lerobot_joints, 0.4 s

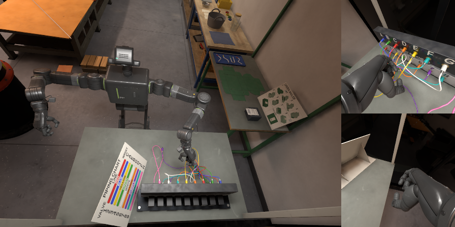R joints 113 95 -86 122 93 -72 45, 374 -371 1163, 7 36 -93, 98 -17 1, 15, tips 17 26 106, 17 68 108, 7 43 74, -10 40 66, -22 39 60. L joints 105 71 -106 106 60 -73 106, 509 409 1043, 24 -25 -94, -52 -85 10, 12, tips 17 -28 106, 18 -66 108, 6 -43 74, -10 -40 66, -21 -39 59. Torso joints 340. Base. Camera 819 154 2057, -56 14 -81, 3 99 15
{"right_j1.pos": 112.6, "right_j2.pos": 95.4, "right_j3.pos": -85.9, "right_j4.pos": 121.6, "right_j5.pos": 93.2, "right_j6.pos": -71.8, "right_j7.pos": 45.4, "right_grip.pos": 15, "right_thumb_x.pos": 17.0, "right_thumb_y.pos": 26.1, "right_thumb_z.pos": 106.2, "right_index_x.pos": 17.3, "right_index_y.pos": 68.0, "right_index_z.pos": 108.0, "right_middle_x.pos": 6.7, "right_middle_y.pos": 43.2, "right_middle_z.pos": 73.8, "right_ring_x.pos": -10.0, "right_ring_y.pos": 40.5, "right_ring_z.pos": 66.5, "right_little_x.pos": -21.6, "right_little_y.pos": 38.7, "right_little_z.pos": 59.8, "left_j1.pos": 105.1, "left_j2.pos": 71.3, "left_j3.pos": -105.5, "left_j4.pos": 105.5, "left_j5.pos": 60.0, "left_j6.pos": -73.3, "left_j7.pos": 105.6, "left_grip.pos": 13, "left_thumb_x.pos": 17.5, "left_thumb_y.pos": -27.6, "left_thumb_z.pos": 106.1, "left_index_x.pos": 17.5, "left_index_y.pos": -65.9, "left_index_z.pos": 107.6, "left_middle_x.pos": 6.3, "left_middle_y.pos": -43.4, "left_middle_z.pos": 74.3, "left_ring_x.pos": -9.5, "left_ring_y.pos": -40.4, "left_ring_z.pos": 66.2, "left_little_x.pos": -21.3, "left_little_y.pos": -38.9, "left_little_z.pos": 59.5, "t1.pos": 339.6, "forward.pos": 0.0, "left.pos": 0.0, "turn_left.pos": 0.0}

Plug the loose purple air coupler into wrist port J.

{"right_j1.pos": 112.6, "right_j2.pos": 95.4, "right_j3.pos": -85.9, "right_j4.pos": 121.6, "right_j5.pos": 93.1, "right_j6.pos": -71.8, "right_j7.pos": 45.4, "right_grip.pos": 15, "right_thumb_x.pos": 17.0, "right_thumb_y.pos": 26.0, "right_thumb_z.pos": 106.2, "right_index_x.pos": 17.4, "right_index_y.pos": 68.6, "right_index_z.pos": 107.7, "right_middle_x.pos": 6.7, "right_middle_y.pos": 43.6, "right_middle_z.pos": 73.1, "right_ring_x.pos": -10.1, "right_ring_y.pos": 40.6, "right_ring_z.pos": 65.9, "right_little_x.pos": -21.4, "right_little_y.pos": 38.6, "right_little_z.pos": 59.7, "left_j1.pos": 102.9, "left_j2.pos": 77.3, "left_j3.pos": -105.0, "left_j4.pos": 109.5, "left_j5.pos": 63.1, "left_j6.pos": -61.4, "left_j7.pos": 87.3, "left_grip.pos": 13, "left_thumb_x.pos": 17.5, "left_thumb_y.pos": -27.4, "left_thumb_z.pos": 106.1, "left_index_x.pos": 17.5, "left_index_y.pos": -65.9, "left_index_z.pos": 107.6, "left_middle_x.pos": 6.2, "left_middle_y.pos": -43.5, "left_middle_z.pos": 74.8, "left_ring_x.pos": -9.6, "left_ring_y.pos": -40.6, "left_ring_z.pos": 66.4, "left_little_x.pos": -21.0, "left_little_y.pos": -38.5, "left_little_z.pos": 59.1, "t1.pos": 339.6, "forward.pos": 0.0, "left.pos": 0.0, "turn_left.pos": 0.0}
